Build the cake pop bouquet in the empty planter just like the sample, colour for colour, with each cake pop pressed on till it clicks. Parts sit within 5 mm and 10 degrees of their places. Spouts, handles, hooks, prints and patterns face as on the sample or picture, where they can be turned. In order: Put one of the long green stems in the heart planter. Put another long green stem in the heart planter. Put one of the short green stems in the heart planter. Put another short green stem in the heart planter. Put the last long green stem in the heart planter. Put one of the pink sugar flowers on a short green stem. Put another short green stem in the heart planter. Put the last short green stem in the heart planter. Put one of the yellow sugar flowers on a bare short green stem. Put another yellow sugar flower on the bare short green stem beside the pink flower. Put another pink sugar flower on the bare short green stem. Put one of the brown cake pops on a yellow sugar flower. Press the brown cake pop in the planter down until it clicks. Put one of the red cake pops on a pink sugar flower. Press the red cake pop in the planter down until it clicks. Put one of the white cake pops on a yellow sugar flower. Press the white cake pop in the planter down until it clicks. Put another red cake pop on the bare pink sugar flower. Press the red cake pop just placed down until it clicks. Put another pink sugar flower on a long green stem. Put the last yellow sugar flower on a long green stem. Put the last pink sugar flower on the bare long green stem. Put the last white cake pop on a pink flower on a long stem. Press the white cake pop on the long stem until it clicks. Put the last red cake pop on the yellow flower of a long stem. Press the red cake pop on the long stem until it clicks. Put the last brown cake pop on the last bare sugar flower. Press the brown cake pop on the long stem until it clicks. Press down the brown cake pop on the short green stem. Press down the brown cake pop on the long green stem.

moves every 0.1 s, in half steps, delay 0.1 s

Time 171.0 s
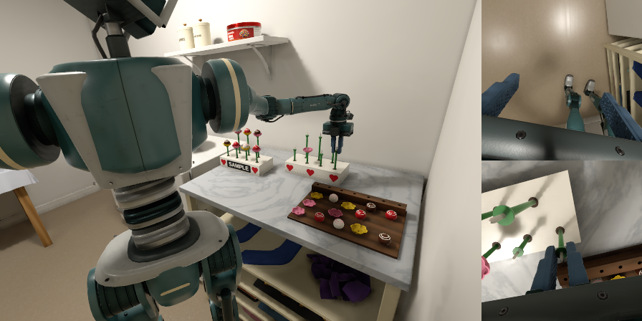C522 R600590479503600499576497435015e524535469 L328559446500600500592500538110e313518374

R500512500
R500510500
R500510500
R500512500
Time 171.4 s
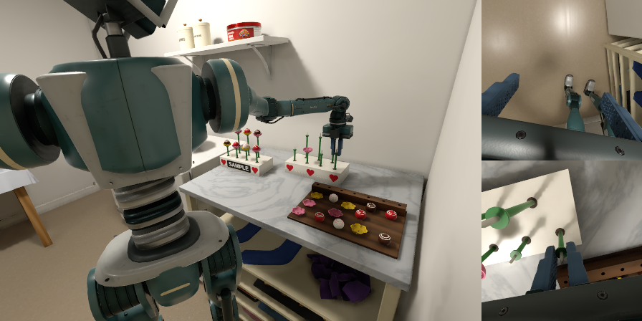C522 R600593479503600499576497435015e524536469 L327559446500600500592500538110e313518374

R500512500
R499510501
R499510501
R500512500
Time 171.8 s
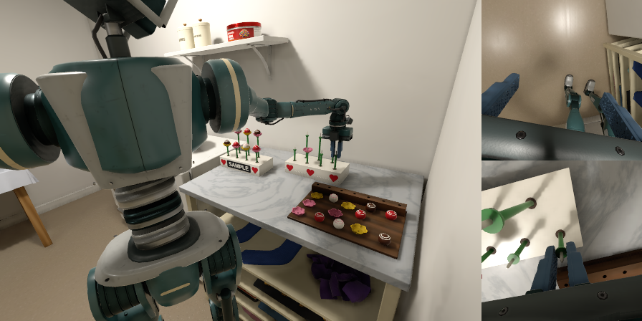C522 R600595479503600499576497435015e524537468 L328559446500600500592500538110e313518374

R500512500
R500510500
R500500500
R500500500
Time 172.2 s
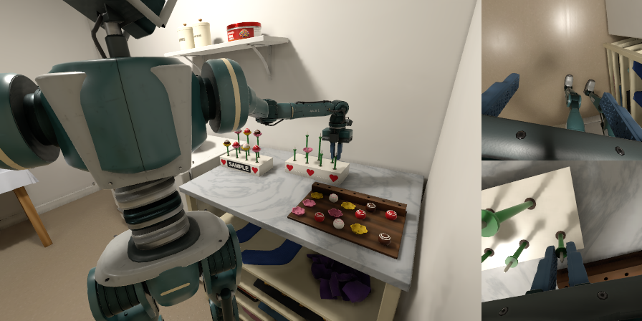C522 R600597479503600499576497435015e524538468 L327559446500600501592500538110e313518374

hold
hold
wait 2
R500500500500500500514
hold
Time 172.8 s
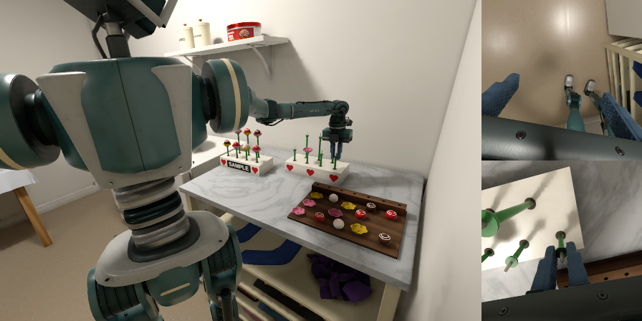C522 R600597479503600499576497435015e524538468 L327559446500600500592500538110e313518374

hold
hold
hold
hold
R500490500
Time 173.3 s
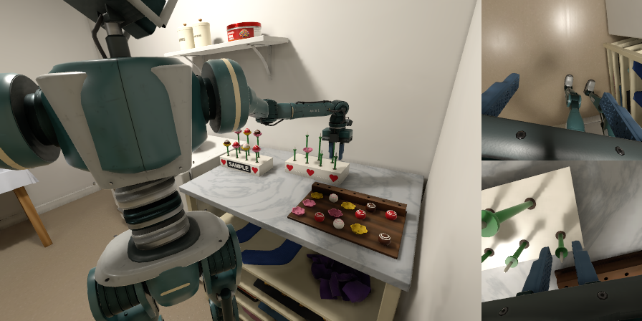C522 R600597479503600499576497435029e524538468 L327559446500600500592500538110e313518374

R499474499500500500527
R499454496
R497444486
R493476449
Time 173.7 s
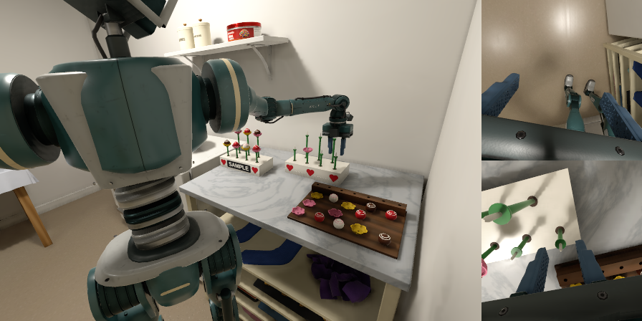C522 R600589478503600499576497435043e524536469 L327559446500600500592500538110e313518374

R488520412500500503500
R485544395
R483548392
R481548393500500503500e502524490
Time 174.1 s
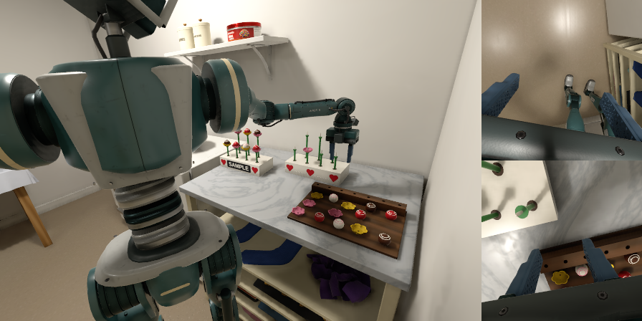C522 R597594459502600499576498435056e522539469 L328559446500600500592500538110e313518374

R484546394
R484546394
R484544399
R485538412500500503500
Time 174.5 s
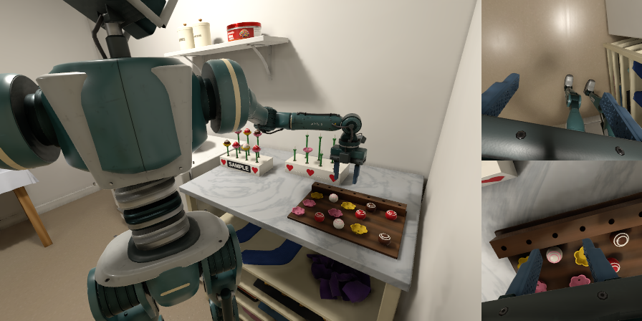C522 R593604436501600500576499435056e523545466 L328559446500600500592500538110e313518374

R489532428
R493522452
R495512472
R497504486
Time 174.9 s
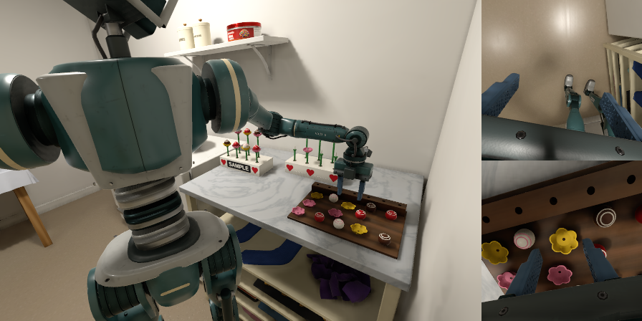C522 R591610422500600500576500435056e527549461 L328559446500600500592500538110e313518374

hold
hold
hold
R500512503
R501524504
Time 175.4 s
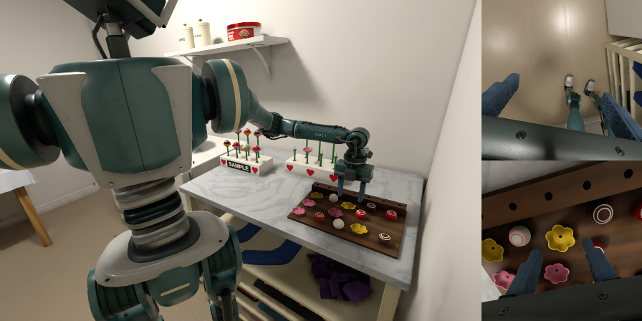C522 R591610421500600500576500435056e528549461 L327559446500600500592500538110e313518374

R500536503
R499544501
R500536500
R503522500501500499497
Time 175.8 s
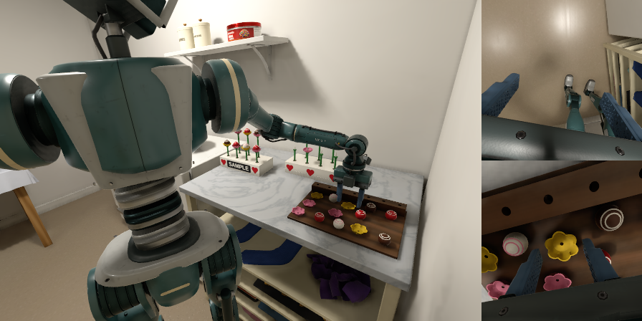C522 R591618421499600500576500435056e527551460 L327559446500600500592500538110e313518374

R500512500
hold
R500502500500500500497
hold
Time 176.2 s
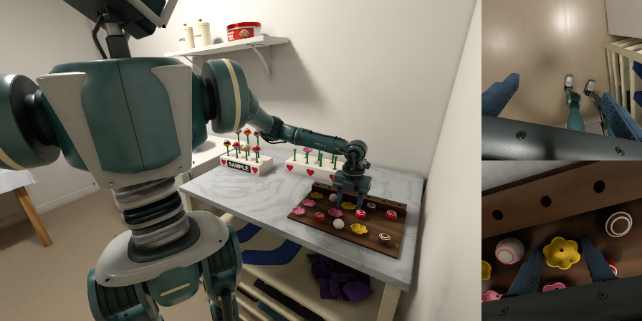C522 R591621422500600500576500435053e527552459 L327559446500600500592500538110e313518374

R500500500500500500497
hold
R500500500500500500497
hold
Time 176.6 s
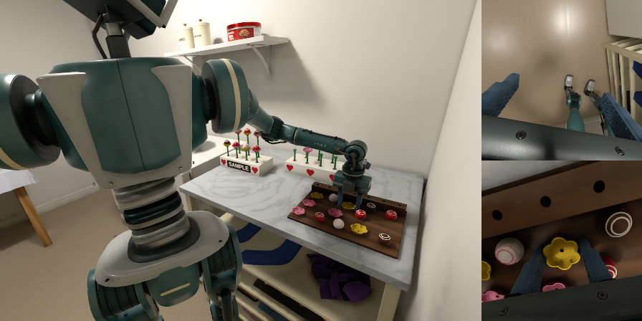C522 R591621422500600500576500435047e527553459 L327559446500600500592500538110e313518374

R500498500
R500490500500500500497
R500476500
R500454503
R497436514
